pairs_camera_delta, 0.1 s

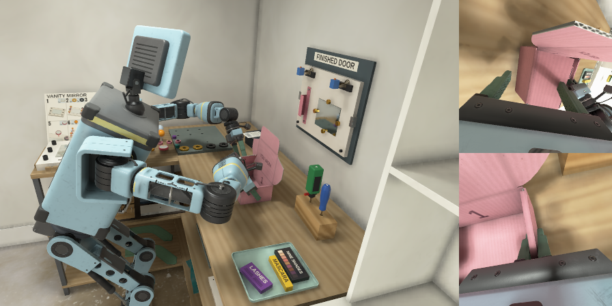R 116 183 1263, 52 69 51, 29 42 -86, 9. L 55 13 1424, 28 95 -10, 23 -17 -96, 94. Base. Camera 1549, 4 -90 -43

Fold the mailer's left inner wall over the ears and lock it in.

R: position x=+2 y=+11 z=+6 rotation rx=+0.0 ry=-0.1 rz=+0.4 grip=-2 | L: position x=+9 y=+26 z=-7 rotation rx=+5.6 ry=+1.4 rz=-10.7 grip=+1 | base forward=+0 left=+0 turn_left=+0.0
